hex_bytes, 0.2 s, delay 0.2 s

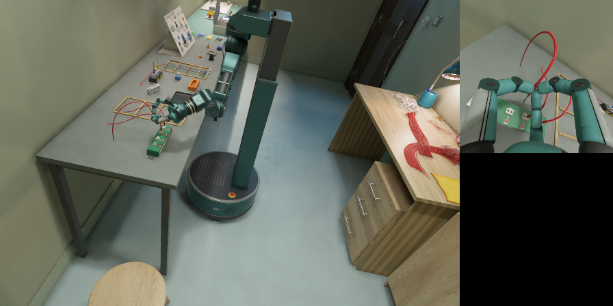R -224 663 1016, -91 40 13, 12 -5 99, 5, tips 0 -13 136, 9 5 135, -7 4 136. Base. Camera 1620, 10 62 78, 99 -16 0

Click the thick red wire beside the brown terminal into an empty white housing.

7117EF8007E9974809FFF800800800800800800800800800800800800
